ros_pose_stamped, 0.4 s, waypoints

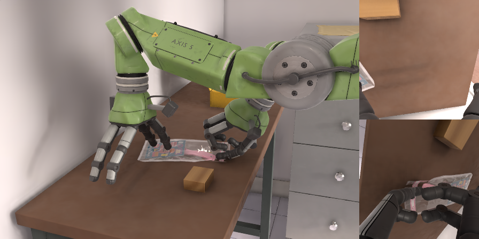R 592 127 794, 48 17 -86, 61 64 46, 0, tips 0 0 147, 18 11 108, -18 11 109, -18 -11 108. L 653 328 829, -4 9 -100, -25 96 10, 126, tips 18 101 127, 18 -101 130, -18 -103 128, -18 100 130. Base. Camera 138 773 1175, 62 -70 -35, -76 -65 -3
right_pose: {position: {x: 0.5919, y: 0.1274, z: 0.7936}, orientation: {x: 0.383, y: 0.886, z: 0.177, w: 0.192}}
right_gripper: {position: 0.0000}
right_thumb: {thumb_x: 0.0002, thumb_y: 0.0004, thumb_z: 0.1466}
right_index: {index_x: 0.0184, index_y: 0.0112, index_z: 0.1085}
right_middle: {middle_x: -0.0184, middle_y: 0.0112, middle_z: 0.1086}
right_ring: {ring_x: -0.0184, ring_y: -0.0114, ring_z: 0.1080}
left_pose: {position: {x: 0.6533, y: 0.3282, z: 0.8285}, orientation: {x: 0.125, y: -0.991, z: -0.048, w: 0.013}}
left_gripper: {position: 0.1261}
left_thumb: {thumb_x: 0.0184, thumb_y: 0.1013, thumb_z: 0.1270}
left_index: {index_x: 0.0184, index_y: -0.1008, index_z: 0.1296}
left_middle: {middle_x: -0.0184, middle_y: -0.1029, middle_z: 0.1285}
left_ring: {ring_x: -0.0184, ring_y: 0.1003, ring_z: 0.1299}
base: {forward: 0.0000, left: 0.0000, turn_left: 0.000}

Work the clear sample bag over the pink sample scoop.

right_pose: {position: {x: 0.5910, y: 0.1270, z: 0.7959}, orientation: {x: 0.383, y: 0.886, z: 0.177, w: 0.192}}
right_thumb: {thumb_x: 0.0004, thumb_y: -0.0022, thumb_z: 0.1482}
right_index: {index_x: 0.0184, index_y: 0.0119, index_z: 0.1091}
right_middle: {middle_x: -0.0184, middle_y: 0.0117, middle_z: 0.1084}
right_ring: {ring_x: -0.0184, ring_y: -0.0116, ring_z: 0.1079}
left_pose: {position: {x: 0.6536, y: 0.3284, z: 0.8283}, orientation: {x: 0.125, y: -0.991, z: -0.048, w: 0.013}}
left_thumb: {thumb_x: 0.0184, thumb_y: 0.1019, thumb_z: 0.1264}
left_index: {index_x: 0.0184, index_y: -0.1027, index_z: 0.1280}
left_middle: {middle_x: -0.0184, middle_y: -0.1028, middle_z: 0.1286}
left_ring: {ring_x: -0.0184, ring_y: 0.1022, ring_z: 0.1282}
base: {forward: 0.0000, left: 0.0001, turn_left: 0.000}
